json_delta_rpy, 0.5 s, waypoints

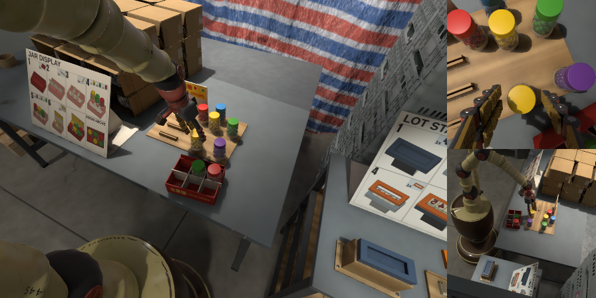R 550 137 91, 28 -6 -96, -18 -98 1, 64. Base. Camera 136 -225 632, 57 33 -76, 54 -84 4

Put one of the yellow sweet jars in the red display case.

{"arm": {"position": {"x": 0.6, "y": 0.4, "z": 0.4}, "rotation": {"roll": 0.2, "pitch": -0.3, "yaw": -0.3}, "grip": 0.09}, "base": {"forward": 0.3, "left": -0.1, "turn_left": 0.0}}
